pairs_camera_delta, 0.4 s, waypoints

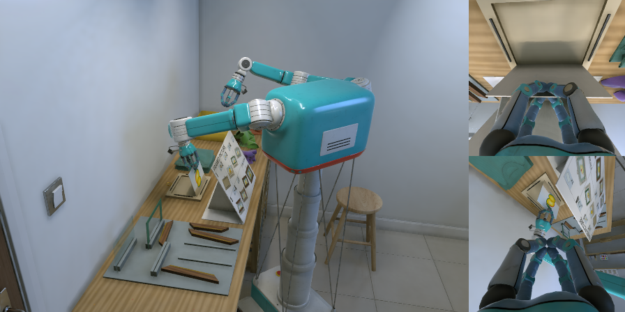R -43 -256 1987, -44 90 0, 11 5 -99, 5, tips 0 -9 124, 9 0 123, 0 9 123, -9 0 123. L -197 56 1970, 31 89 34, -51 -15 85, 2, tips 0 8 122, 8 0 123, 0 -8 123, -8 0 123. Base. Camera 1079, 4 -89 -46

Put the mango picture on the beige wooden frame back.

R: position x=+0 y=+0 z=+0 grip=-1 thumb thumb_x=+0 thumb_y=+0 thumb_z=-1 index index_x=+0 index_y=+0 index_z=+0 middle middle_x=+0 middle_y=-1 middle_z=+0 ring ring_x=+0 ring_y=+0 ring_z=+0 | L: position x=+0 y=+1 z=+0 rotation rx=-0.1 ry=-0.1 rz=+0.2 grip=+22 thumb thumb_x=+0 thumb_y=+13 thumb_z=+0 index index_x=+13 index_y=+0 index_z=+0 middle middle_x=+0 middle_y=-12 middle_z=+0 ring ring_x=-12 ring_y=+0 ring_z=+0 | base forward=+0 left=+0 turn_left=+0.0
